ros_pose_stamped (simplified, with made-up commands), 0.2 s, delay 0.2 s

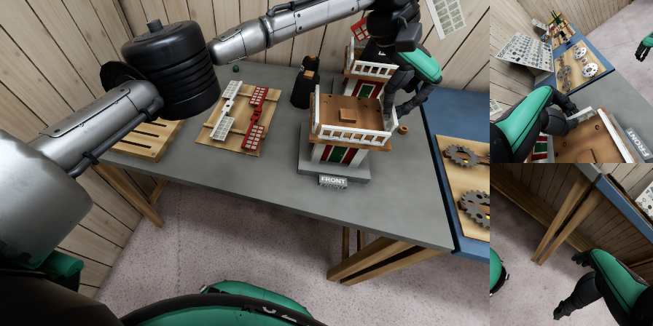R 115 -449 669, 1 1 -100, 100 0 1, 96, tips 15 -12 123, 21 106 124, 4 106 125, -13 107 122, -28 104 102. L 543 -161 1008, -3 0 -100, -12 99 0, 4, tips 14 -37 124, 24 -55 126, 6 -57 125, -10 -43 56, -22 -42 51. Base. Head 17 49. Camera 115 23 1315, 55 19 -81, 29 -96 -3
right_pose: {position: {x: 0.1151, y: -0.4488, z: 0.6688}, orientation: {x: -0.706, y: -0.708, z: -0.006, w: 0.001}}
right_gripper: {position: 0.0960}
right_thumb: {thumb_x: 0.0150, thumb_y: -0.0121, thumb_z: 0.1230}
right_index: {index_x: 0.0211, index_y: 0.1057, index_z: 0.1242}
right_middle: {middle_x: 0.0040, middle_y: 0.1064, middle_z: 0.1253}
right_ring: {ring_x: -0.0125, ring_y: 0.1068, ring_z: 0.1216}
right_little: {little_x: -0.0281, little_y: 0.1044, little_z: 0.1022}
left_pose: {position: {x: 0.5425, y: -0.1613, z: 1.0078}, orientation: {x: 0.062, y: -0.998, z: -0.001, w: 0.017}}
left_gripper: {position: 0.0039}
left_thumb: {thumb_x: 0.0137, thumb_y: -0.0372, thumb_z: 0.1243}
left_index: {index_x: 0.0237, index_y: -0.0552, index_z: 0.1263}
left_middle: {middle_x: 0.0060, middle_y: -0.0570, middle_z: 0.1250}
left_ring: {ring_x: -0.0099, ring_y: -0.0429, ring_z: 0.0559}
left_little: {little_x: -0.0219, little_y: -0.0420, little_z: 0.0505}
base: {forward: 0.0000, left: 0.0000, turn_left: 0.000}
head: {pan: 0.300, tilt: 0.852}

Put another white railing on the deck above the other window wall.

right_thumb: {thumb_x: 0.0149, thumb_y: -0.0120, thumb_z: 0.1231}
right_index: {index_x: 0.0211, index_y: 0.1056, index_z: 0.1243}
right_middle: {middle_x: 0.0039, middle_y: 0.1063, middle_z: 0.1253}
right_ring: {ring_x: -0.0126, ring_y: 0.1067, ring_z: 0.1216}
right_little: {little_x: -0.0282, little_y: 0.1043, little_z: 0.1022}
left_pose: {position: {x: 0.5418, y: -0.1619, z: 1.0029}, orientation: {x: 0.063, y: -0.998, z: 0.000, w: 0.022}}
left_gripper: {position: 0.0000}
left_thumb: {thumb_x: 0.0147, thumb_y: -0.0458, thumb_z: 0.1216}
left_index: {index_x: 0.0227, index_y: -0.0501, index_z: 0.1247}
left_middle: {middle_x: 0.0058, middle_y: -0.0530, middle_z: 0.1230}
left_ring: {ring_x: -0.0100, ring_y: -0.0432, ring_z: 0.0558}
left_little: {little_x: -0.0213, little_y: -0.0415, little_z: 0.0508}
base: {forward: 0.0000, left: -0.0002, turn_left: 0.000}
head: {pan: 0.298, tilt: 0.850}
